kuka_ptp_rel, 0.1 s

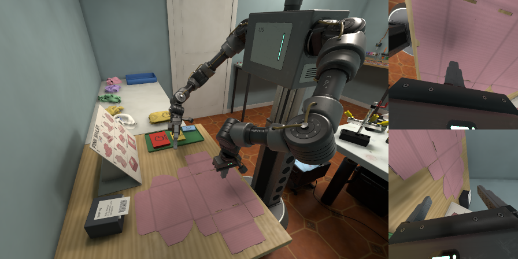R joints 36 28 -61 71 -32 12 114, 559 -62 119, 28 86 -44, 3 45 89, 110. L joints 55 34 -92 99 -63 -28 56, 406 189 65, 0 -14 -99, 100 0 0, 0. Torso joints 904. Base. Camera 729 685 667, -29 -80 -53, -94 35 0

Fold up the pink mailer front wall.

L: PTP_REL {A1 0.01, A2 -0.85, A3 -0.38, A4 -1.29, A5 -0.37, A6 -0.37, A7 0.00}
